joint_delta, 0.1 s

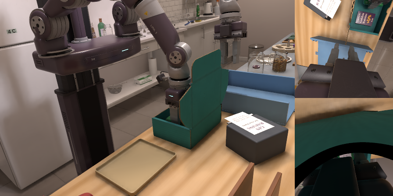R joints -19 55 19 72 1 33 17, 503 -37 900, -2 0 -100, 2 -100 0, 50. L joints 2 43 7 78 17 45 -104, 578 162 1063, 13 -21 -97, -99 -1 -13, 30. Torso joints 811. Base. Camera 905 -606 1283, -64 67 -39, 75 66 -9

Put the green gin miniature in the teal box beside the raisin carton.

R500555460511498472495497 L500492515492500501500500 B500500500
